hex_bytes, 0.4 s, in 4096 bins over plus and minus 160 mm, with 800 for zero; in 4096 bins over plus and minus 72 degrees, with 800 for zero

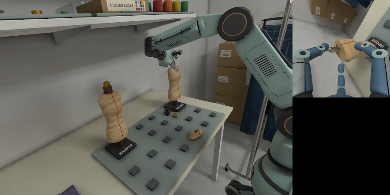R 142 218 938, 49 52 70, -47 83 -29, 71, tips 0 -43 147, 39 22 147, -38 22 147. Base. Camera 569, -4 41 91, 99 10 0

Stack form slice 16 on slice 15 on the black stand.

B7BAE3760813822806A2F8008727E77847B17E78817B17DB800800800
